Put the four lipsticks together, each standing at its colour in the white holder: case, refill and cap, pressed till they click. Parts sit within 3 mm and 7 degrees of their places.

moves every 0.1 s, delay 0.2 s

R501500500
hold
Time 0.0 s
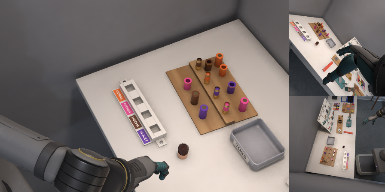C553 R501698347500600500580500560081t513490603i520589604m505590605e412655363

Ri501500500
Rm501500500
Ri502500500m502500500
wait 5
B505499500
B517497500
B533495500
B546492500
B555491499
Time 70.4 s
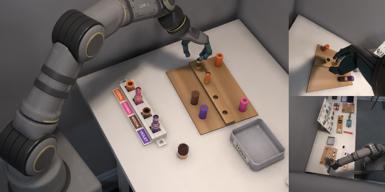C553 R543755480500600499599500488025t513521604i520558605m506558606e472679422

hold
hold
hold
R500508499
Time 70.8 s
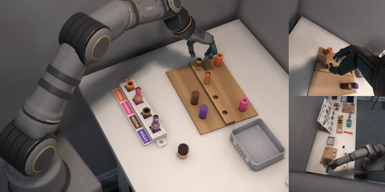C553 R544757481500600500600500490025t513521604i520558605m506558606e473680423

R500515499
R500520499
R500520499t500503500i500498500m500496500
R500515499t500506500i500495500m500494500
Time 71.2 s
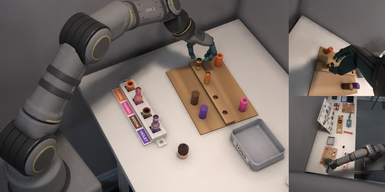C553 R544760481500600500599500490025t513521604i520558605m506558606e474681424

R500510499
R501505500t500505500i500495500m500494500
Rt500504500i500495500m500494500
Rt500504500i500495500m500494500
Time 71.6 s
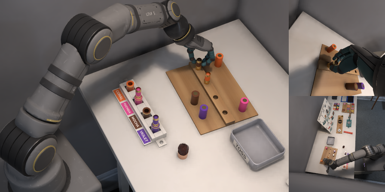C553 R544764480500600500599500490014t513526605i520553605m506552606e474683425

Rt500499500i500495500m500499499
Ri500495500
R500499500i500494500
R500491500t500507498i499499499m500496499
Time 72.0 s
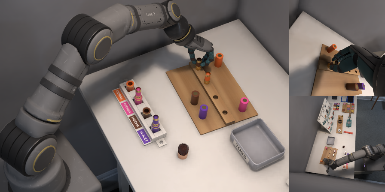C553 R545764480500600500599500490011t513525605i520548606m506549606e474683425

R499481498t501512497i499498498m499494498
R494468493t501510498i499500499m499495499
R487459484t501510498i499498499
R475461472i499496499m500495498
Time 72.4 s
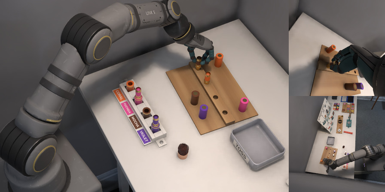C553 R544760480500600500600500490009t513527605i520548605m505549605e473681424

R464468460
R456480451t500510497i499495498m500493497
R451489445t500511497i499495498
R449496441t500512496
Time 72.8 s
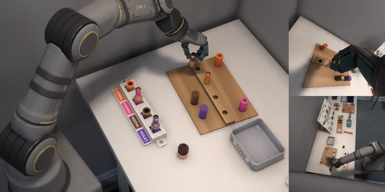C553 R535750471501600501600499490009t513527605i520548605m505549606e465669415

R448499441
R448502441
R451503444
R456507450
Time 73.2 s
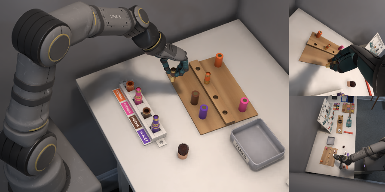C553 R520749454501600501600499490008t513528605i520548605m505549606e454659401

R463510458
R474514470
R484515481
R492512490
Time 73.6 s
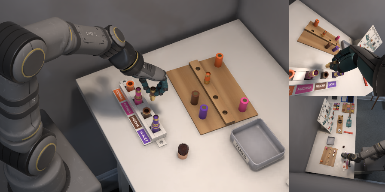C553 R508751440501600501600499490008t513528605i520548605m505549606e446656389

hold
Rm500492496
hold
hold
